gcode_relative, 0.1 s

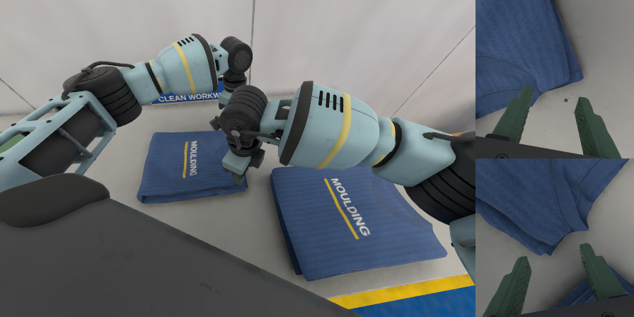R 435 105 878, 9 1 -100, 99 -12 9, 53. L 620 214 882, -5 2 -100, 99 -11 -5, 46. Base. Head 22 52. Camera 199 28 1255, 57 23 -79, 37 -93 0

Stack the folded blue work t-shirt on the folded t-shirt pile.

T1 G91 G1 X-1.8 Y2.0 Z0.0 A0.3 B-0.1 C3.2 S53.3
T2 G91 G1 X-0.5 Y2.6 Z-0.3 A-0.4 B0.6 C3.1 S46.7
